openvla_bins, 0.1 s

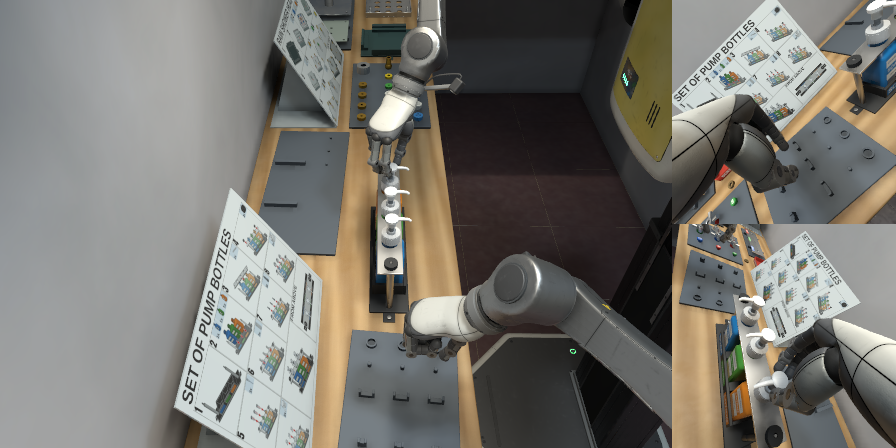R 114 -122 1135, 4 71 70, -68 54 -50, 21, tips 15 32 134, 26 70 135, 7 68 135, -11 46 60. L 148 195 858, 4 71 70, 95 18 -24, 12, tips 15 -31 134, 16 -71 136, 7 -47 80, -11 -44 71. Base. Camera 1760, -4 -71 -70

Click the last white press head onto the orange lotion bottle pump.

128 128 128 128 128 128 68 127 124 128 128 131 128 128 132 128 128 128 129 128 128 128 128 128 128 28 128 128 128 128 128 128 128 128 128 128 128 128 128 128 128
